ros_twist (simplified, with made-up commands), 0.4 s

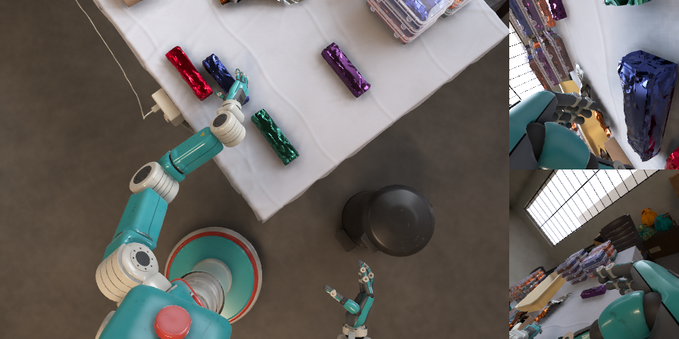R 355 -97 246, 4 100 0, 100 -4 2, 63, tips 10 -8 81, 14 69 82, 3 70 83, -8 70 80, -19 69 68. L 428 381 63, -4 79 -61, -100 0 6, 57, tips 10 2 82, 14 -64 83, 3 -64 83, -8 -64 80, -18 -64 70. Camera 295 92 1003, 6 9 -99, 80 -60 -1

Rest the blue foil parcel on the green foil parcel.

right_twist: {linear: {x: 0.000, y: 0.000, z: 0.000}, angular: {x: 0.00, y: 0.00, z: 0.00}}
right_gripper: {position: 0.063}
right_thumb: {thumb_x: 0.000, thumb_y: 0.000, thumb_z: 0.000}
right_index: {index_x: 0.000, index_y: 0.000, index_z: 0.000}
right_middle: {middle_x: 0.000, middle_y: 0.000, middle_z: 0.000}
right_ring: {ring_x: 0.000, ring_y: 0.000, ring_z: 0.000}
right_little: {little_x: 0.000, little_y: 0.000, little_z: 0.000}
left_twist: {linear: {x: 0.000, y: 0.013, z: -0.008}, angular: {x: 0.00, y: 0.00, z: 0.00}}
left_gripper: {position: 0.057}
left_thumb: {thumb_x: 0.000, thumb_y: 0.000, thumb_z: 0.000}
left_index: {index_x: 0.000, index_y: 0.000, index_z: 0.000}
left_middle: {middle_x: 0.000, middle_y: 0.000, middle_z: 0.000}
left_ring: {ring_x: 0.000, ring_y: 0.000, ring_z: 0.000}
left_little: {little_x: 0.000, little_y: 0.000, little_z: 0.000}
